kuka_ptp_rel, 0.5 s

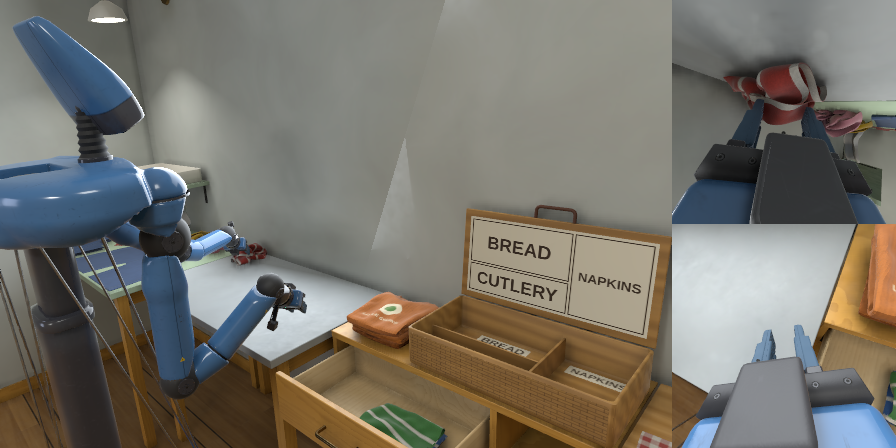R joints 7 -9 136 27 -84 -29, 479 -165 901, 67 38 -64, 49 -87 0, 29. L joints 26 48 41 -20 -40 -154, 762 598 854, 58 53 -62, -67 74 0, 56. Torso joints 584. Base. Camera -356 -1269 1547, 66 71 -27, 72 -69 -7

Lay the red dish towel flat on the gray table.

L: PTP_REL {A1 0.15, A2 0.64, A3 -2.61, A4 -0.19, A5 1.99, A6 0.21}
L: GRIP(45.9)
